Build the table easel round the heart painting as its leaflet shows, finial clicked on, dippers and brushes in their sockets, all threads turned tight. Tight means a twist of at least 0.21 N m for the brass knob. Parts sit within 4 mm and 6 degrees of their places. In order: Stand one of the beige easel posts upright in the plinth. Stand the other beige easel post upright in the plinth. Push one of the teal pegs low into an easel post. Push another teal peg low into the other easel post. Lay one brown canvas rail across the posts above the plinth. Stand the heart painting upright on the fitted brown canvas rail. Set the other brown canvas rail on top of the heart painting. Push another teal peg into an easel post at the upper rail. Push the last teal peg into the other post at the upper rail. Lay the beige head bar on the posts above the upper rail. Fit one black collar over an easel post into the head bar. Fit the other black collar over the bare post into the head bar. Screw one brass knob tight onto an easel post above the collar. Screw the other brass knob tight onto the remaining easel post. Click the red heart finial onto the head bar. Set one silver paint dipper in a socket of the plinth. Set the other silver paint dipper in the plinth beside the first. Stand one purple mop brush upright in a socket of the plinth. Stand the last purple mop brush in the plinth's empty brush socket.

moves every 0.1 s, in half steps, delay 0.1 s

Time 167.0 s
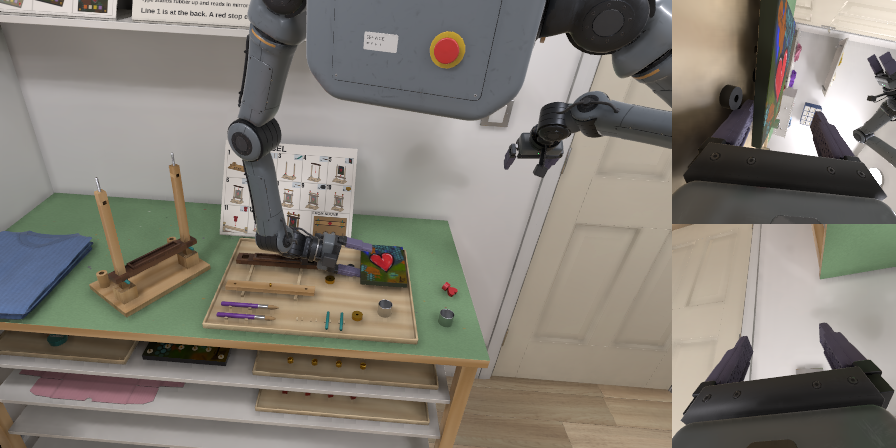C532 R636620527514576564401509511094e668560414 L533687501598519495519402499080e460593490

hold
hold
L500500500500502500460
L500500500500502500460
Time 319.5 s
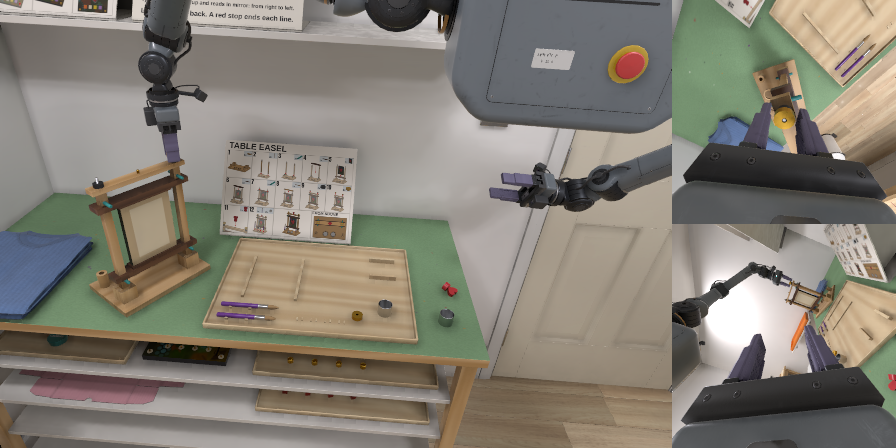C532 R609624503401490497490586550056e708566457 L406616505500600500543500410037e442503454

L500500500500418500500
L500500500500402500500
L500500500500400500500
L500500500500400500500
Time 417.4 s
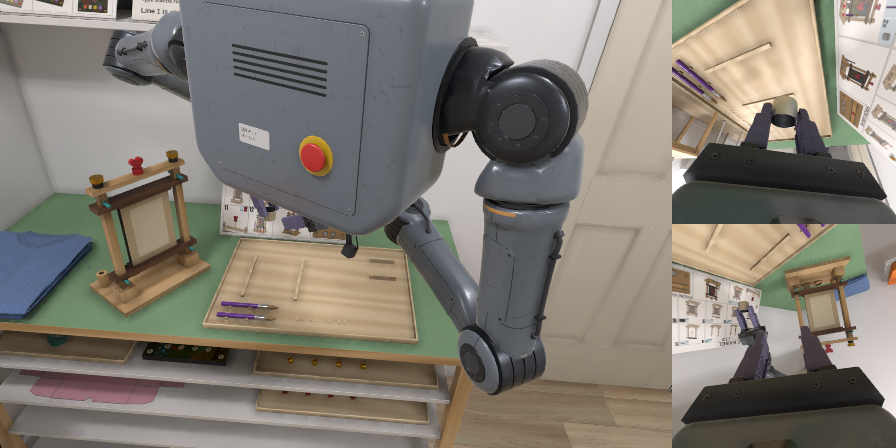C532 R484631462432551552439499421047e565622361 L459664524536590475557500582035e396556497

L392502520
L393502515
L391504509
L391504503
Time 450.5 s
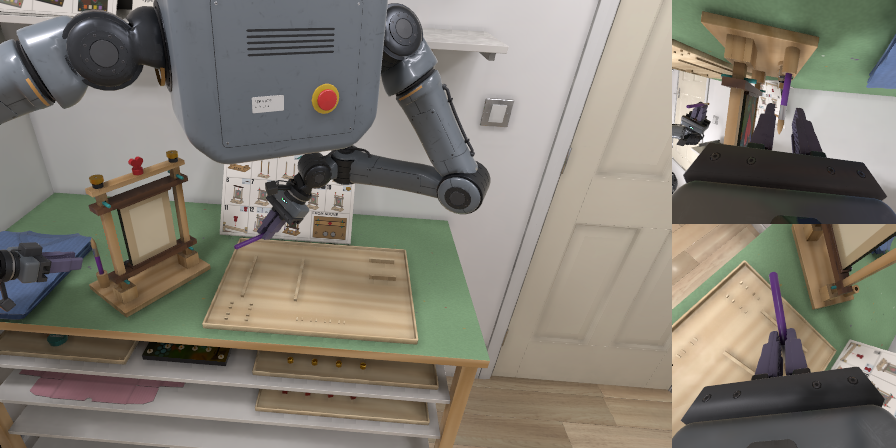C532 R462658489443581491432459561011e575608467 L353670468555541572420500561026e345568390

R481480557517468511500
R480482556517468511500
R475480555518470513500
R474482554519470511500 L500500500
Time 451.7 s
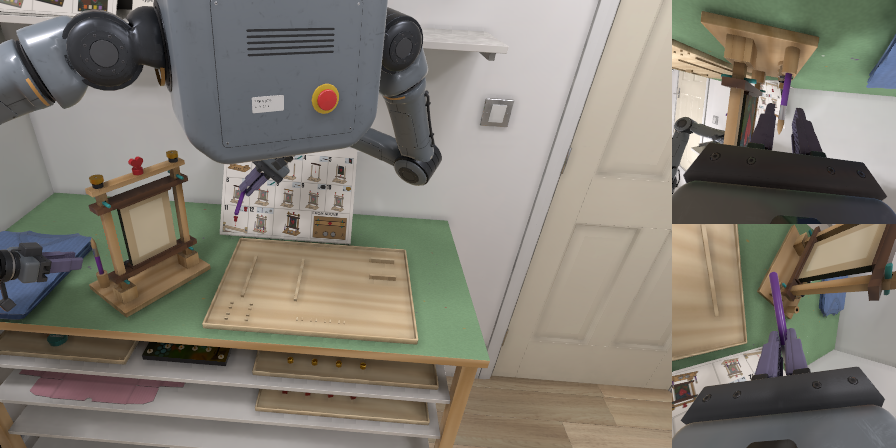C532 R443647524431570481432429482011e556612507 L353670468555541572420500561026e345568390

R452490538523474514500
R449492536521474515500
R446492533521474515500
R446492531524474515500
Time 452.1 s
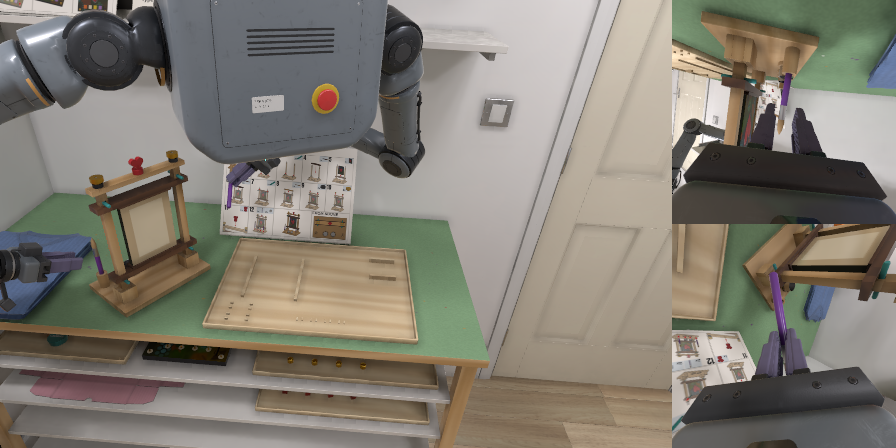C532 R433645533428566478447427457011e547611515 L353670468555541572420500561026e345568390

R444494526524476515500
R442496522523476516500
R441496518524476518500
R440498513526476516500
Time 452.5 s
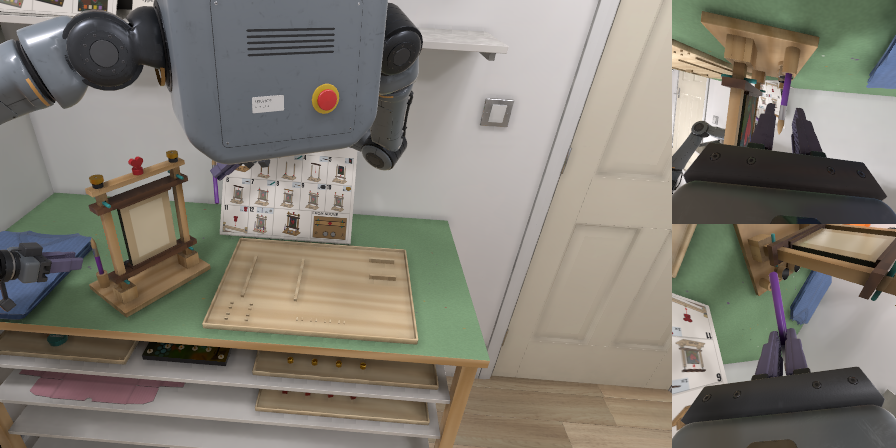C532 R420643539425561475466432435011e536609522 L353670468555541572420500561026e345568390

R440500507524478515500
R440504500524478518500
R441506493524478518500
R443508484524478518500
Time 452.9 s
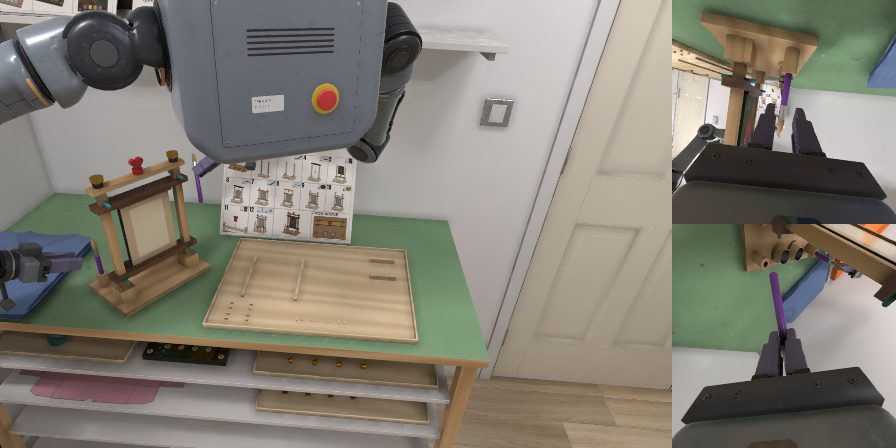C532 R406643541422556472488443419011e526607526 L353670468555541572420500561026e345568390

R445510478526480519500
R453514469526480519500
R461516462527480517500
R469522459527480517500
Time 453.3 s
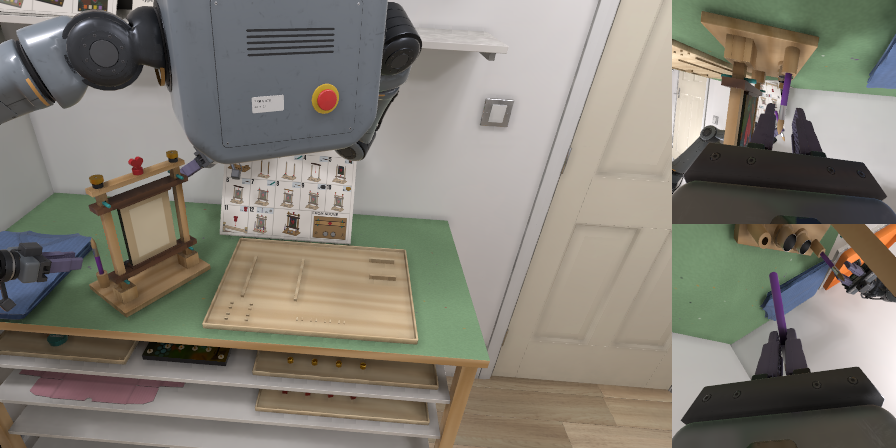C532 R394646536420551469510460409011e517606526 L353670468555541572420500561026e345568390

R477526455526480519500
R490530453526482519500
R500534456526482519500
R509540464522484518500
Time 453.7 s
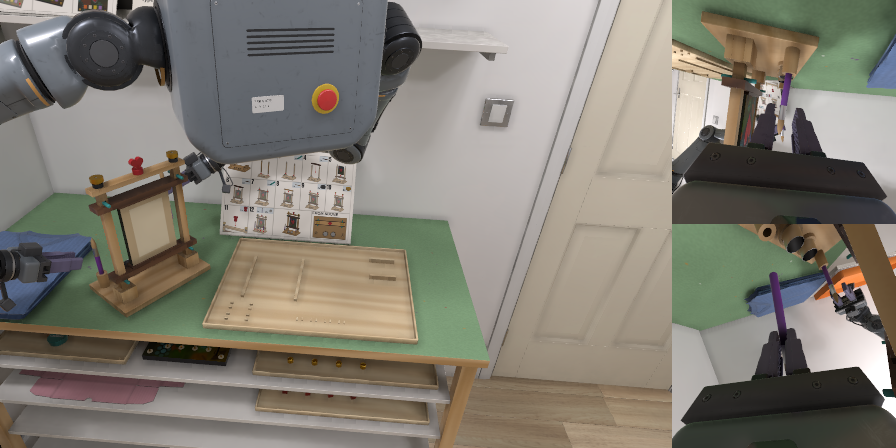C532 R389651526418546467528482406011e515608523 L353670468555541572420500561026e345568390

R513542472517488514500
R510540482512492507500
R504534493506496502500
R500518497502498501500
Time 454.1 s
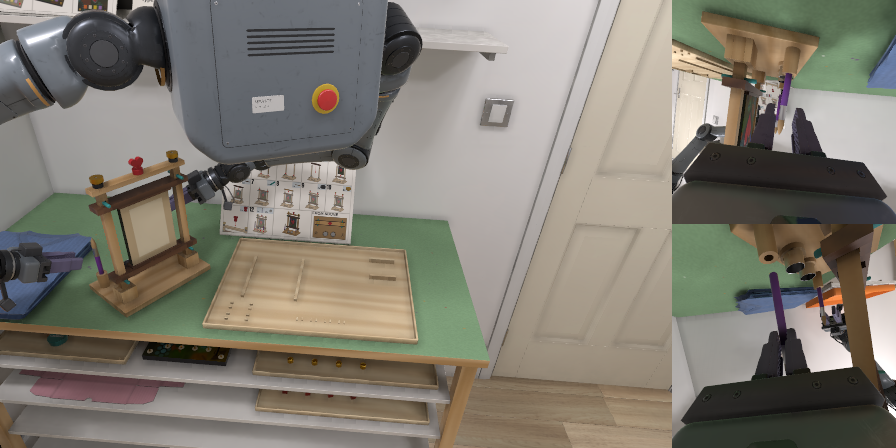C532 R391661520416542465538499408011e517610521 L353670468555541572420500561026e345568390

hold
hold
hold
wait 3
R499506502
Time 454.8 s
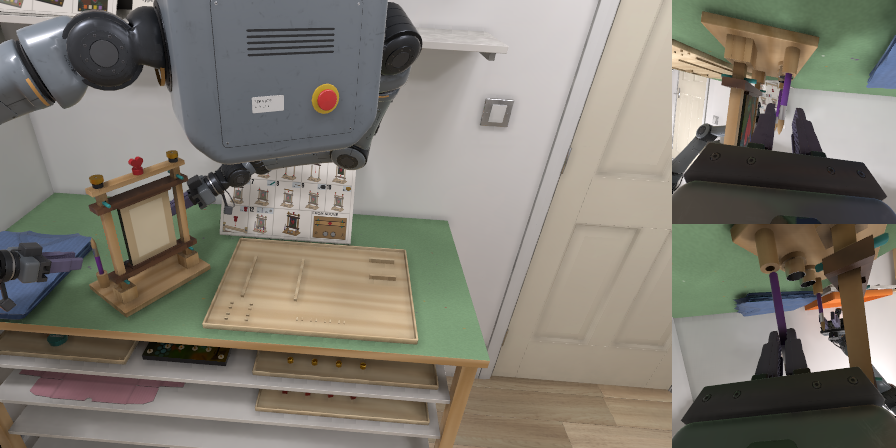C532 R391663519417542464539500408011e516610520 L353670468555541572420500561026e345568390

R497512503502500501500
R497512503
R499510502
R500508500
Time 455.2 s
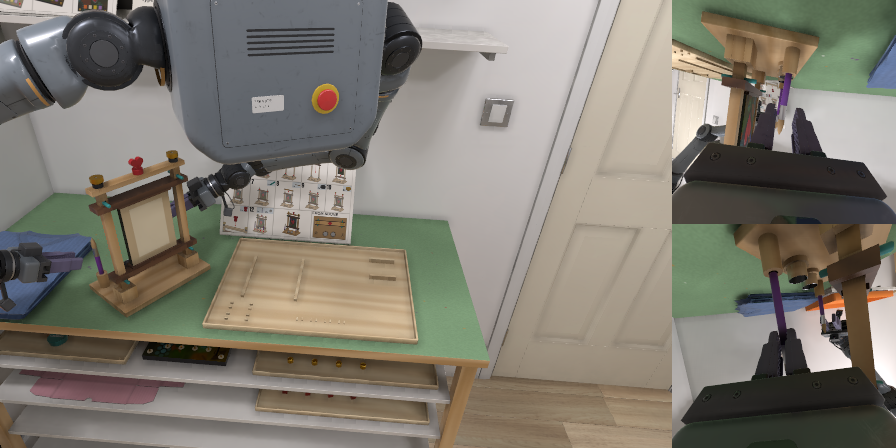C532 R391665520416542465539501408011e515610520 L353670468555541572420500561026e345568390

hold
hold
hold
R500510500
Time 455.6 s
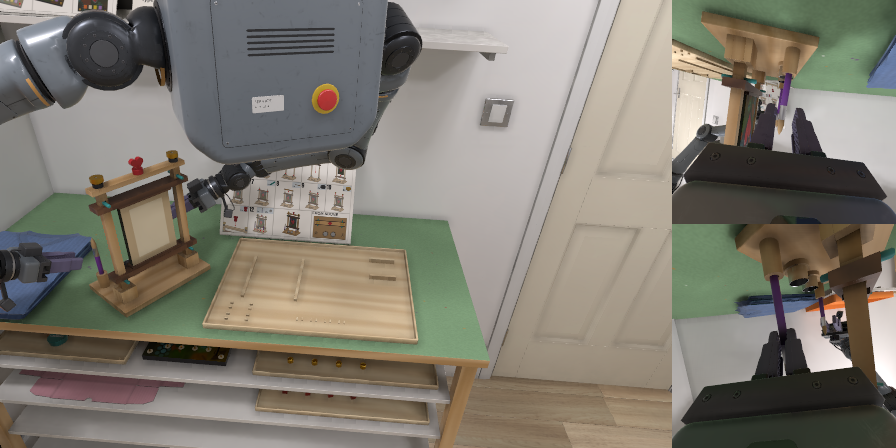C532 R391666520416542465539500408011e514610520 L353670468555541572420500561026e345568390

R500520500
R500528500
R500532500
R500530500
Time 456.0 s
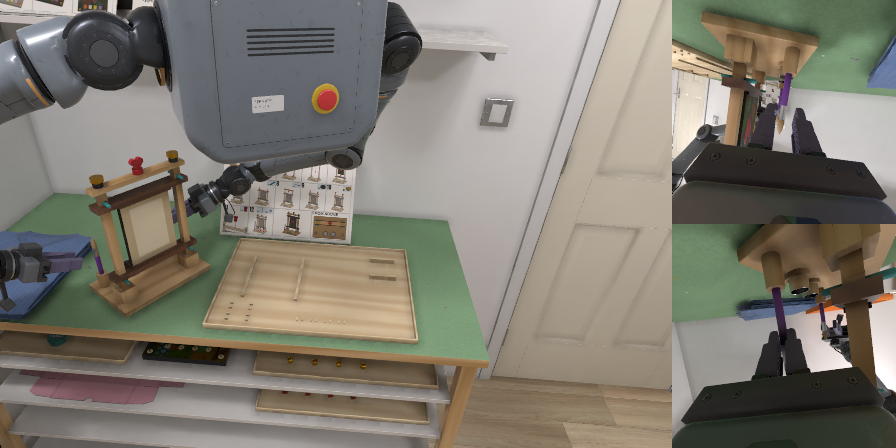C532 R391671520416542464539500408011e513610519 L353670468555541572420500561026e345568390

R500524500500500500515
hold
R502504501
hold
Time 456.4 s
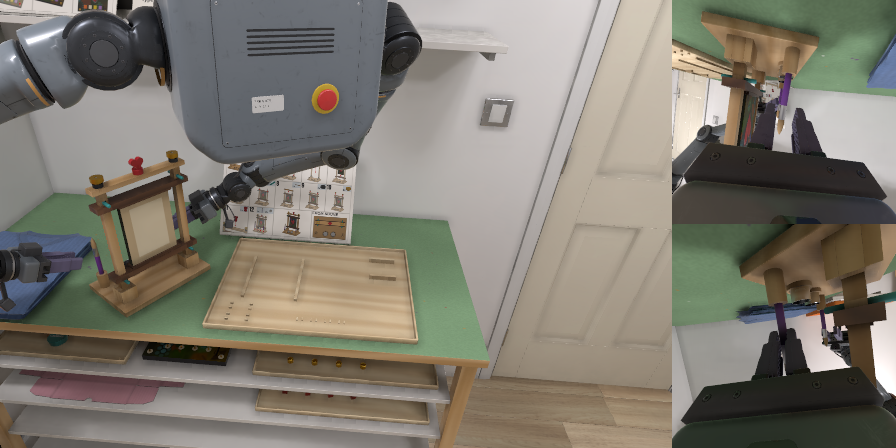C532 R391675520416541464539500408012e510609519 L353670468555541572420500561026e345568390

hold
hold
hold
hold
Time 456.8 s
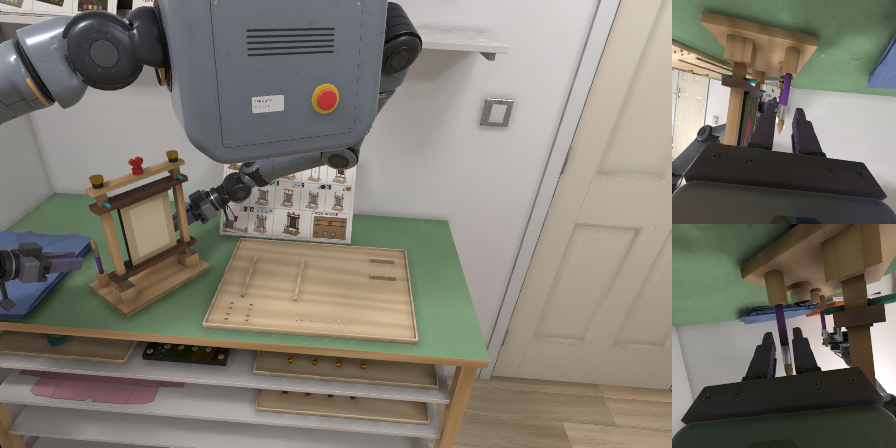C532 R391675520416542464539500408026e510609519 L353670468555541572420500561026e345568390

R512494505 L492494488
R528486513 L481484473500500500524
R547476521 L466474453
R562466526500500500524 L453466438
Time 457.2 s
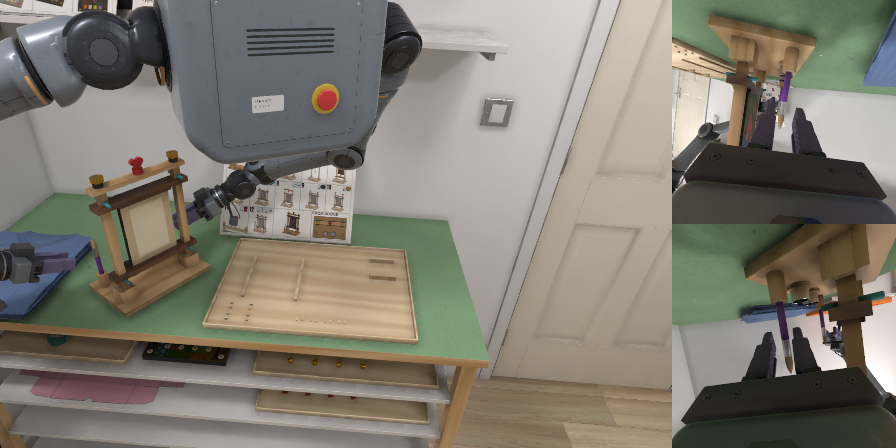C532 R395673522416542464539501408026e514610520 L350667464555541572420500561026e344566389

R572454529 L448460431
R575440531 L451462433
R572430532 L461470450
R567426529 L476482467
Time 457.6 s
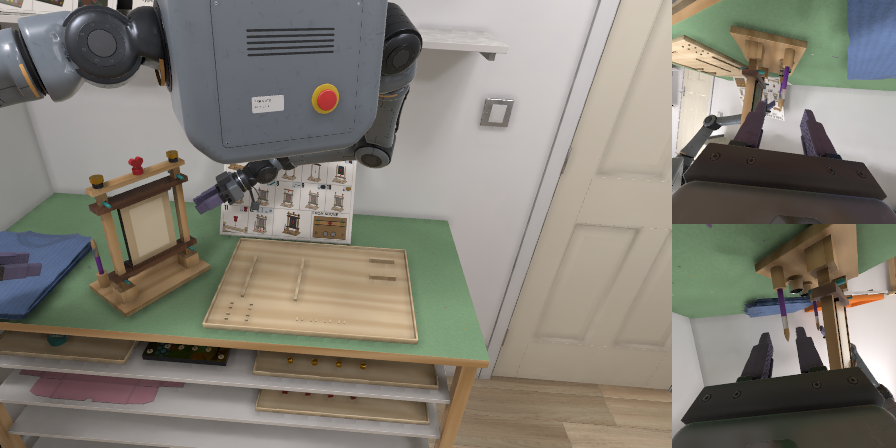C532 R411661529416542465539501408041e532609523 L338659449555542572420500561050e343558386

R561426527 L489492485
R553430524 L497498497
R538446516
R524466509 L500500500
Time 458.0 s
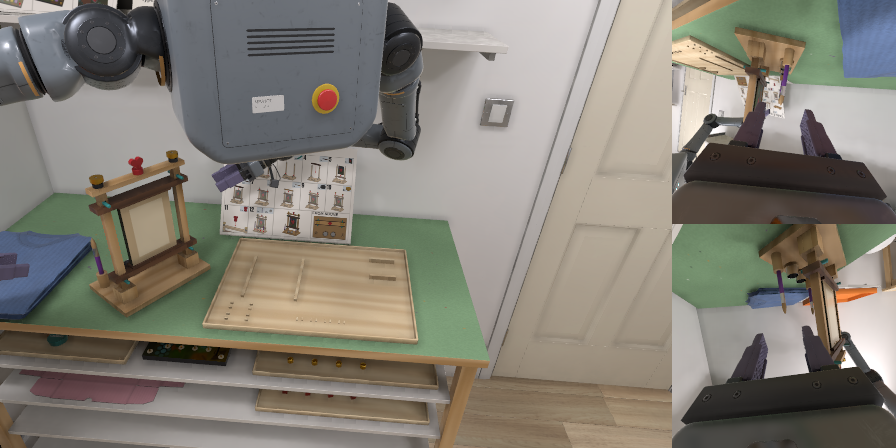C532 R424645534416542465539501408050e547604526 L336658447555541572420500561050e343556385

R510484503
hold
hold
hold
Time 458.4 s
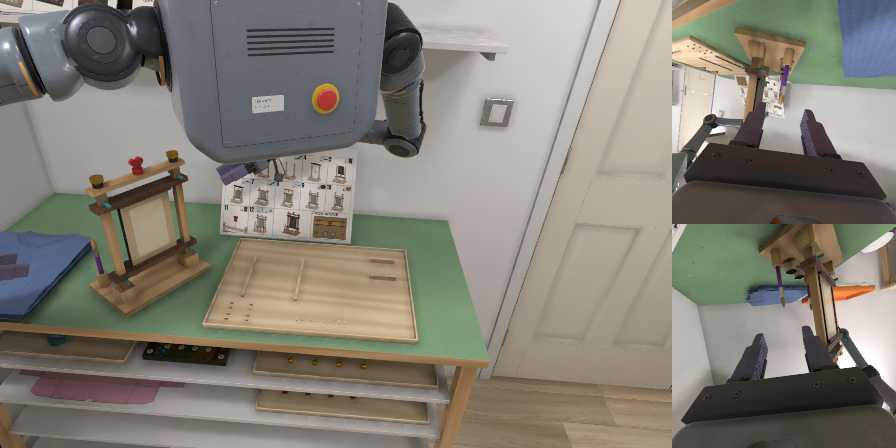C532 R426642535416542465539500408050e551603527 L336658447555541572420500561050e343556385

hold
hold
hold
hold
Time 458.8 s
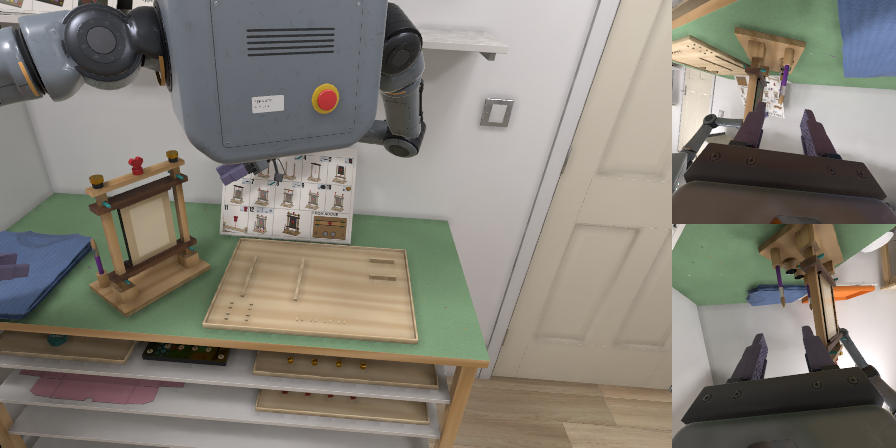C532 R426642535416542464539501408050e551603527 L336658446555541572420500561050e343556385

hold
hold
hold
hold
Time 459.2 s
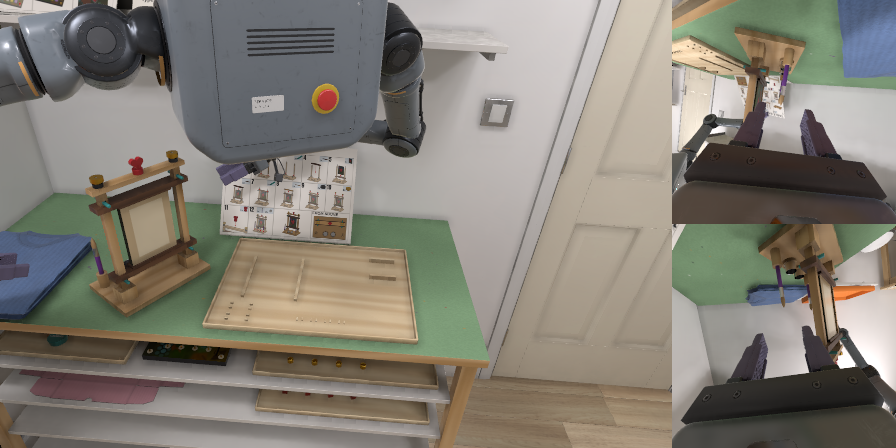C532 R426642535416542464539501408050e551603527 L336658446555541572420500561050e343556385

done
